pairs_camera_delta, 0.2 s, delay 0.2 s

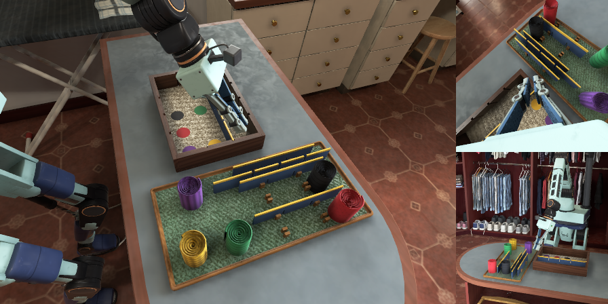R 25 -68 603, 48 60 64, -17 78 -60, 10. Base. Camera 567, 3 -60 -80

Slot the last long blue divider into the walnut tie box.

position x=+16 y=+35 z=-21 rotation rx=+0.4 ry=-4.4 rz=-13.3 | base forward=+0 left=+0 turn_left=+0.0
